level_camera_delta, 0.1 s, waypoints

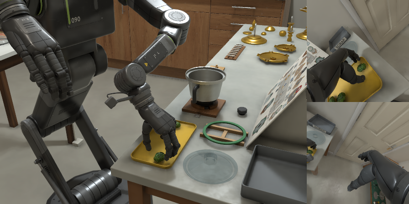R -219 266 614, 0 100 0, 76 0 -65, 96, tips 15 -12 123, 21 106 124, 4 106 125, -13 107 122, -28 104 102. L 1 551 770, 0 100 0, -81 0 59, 53, tips 15 -11 125, 24 -79 125, 7 -80 125, -10 -41 66, -21 -39 60. Base. Camera 584, -1 46 89, 100 3 0

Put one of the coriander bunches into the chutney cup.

R500499500500500500500 L500512500500500500493t500496500i500505500m500505500r500500499l500500499 B500500500
